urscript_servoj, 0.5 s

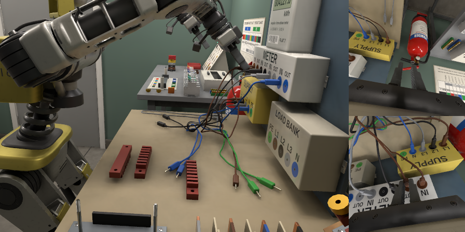R joints 118 1 -103 76 80 -78 81, 559 46 228, 64 -5 -76, 8 100 0, 12. L joints 137 72 -111 112 89 -74 35, 482 326 266, 64 -5 -77, 8 100 0, 21. Torso joints 356. Base. Camera 306 -764 334, 5 95 -32, 100 -4 4
servoj([2.0615, 0.0213, -1.7926, 1.3305, 1.4035, -1.3575, 1.4165]) # right
rq_move(228) # right
servoj([2.3888, 1.2553, -1.9341, 1.9493, 1.5554, -1.2990, 0.6192]) # left
rq_move(207) # left
set_torso([0.356])
set_base([0.000, 0.000, 0.0000])

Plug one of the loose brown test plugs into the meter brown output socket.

servoj([2.0121, -0.0170, -1.7951, 1.1715, 1.3948, -1.3248, 1.3057]) # right
rq_move(254) # right
servoj([2.3802, 1.2479, -1.9382, 1.9363, 1.5559, -1.2905, 0.6139]) # left
set_base([0.000, 0.000, -0.0002])
